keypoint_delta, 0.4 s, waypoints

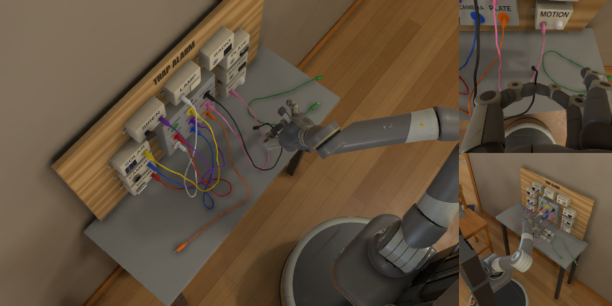R 178 1353 641, -40 78 48, 72 -5 70, 0, tips 0 -11 159, 30 95 176, 0 7 162, -30 102 174. Base. Camera 1490, 2 92 38, 100 -3 0

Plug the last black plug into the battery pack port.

R527477511507492521511492517t500510494i500500500m500484490r500506496 B500500500
